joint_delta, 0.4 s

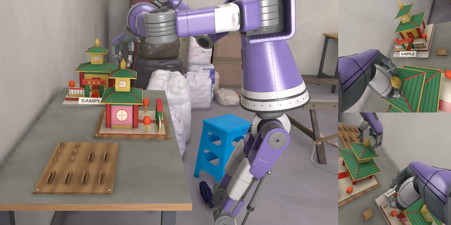R joints 48 48 -2 100 71 -96 -22, 475 -325 1108, 1 0 -100, 77 64 0, 26, tips 15 27 125, 24 67 126, 7 67 125, -10 41 66. L joints 93 20 -85 94 56 -65 43, 507 -67 1045, -1 2 -100, -82 58 2, 37, tips 15 -21 125, 23 -73 125, 6 -73 125, -10 -40 65. Torso joints 515. Base. Camera 205 1343 1346, 7 -94 -33, -99 -9 5

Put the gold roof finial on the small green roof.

R500500500501500500501546t500475500i500525500m500525500r500500499 L557522529533564456487542t500521500i500478500m500478500r500500501
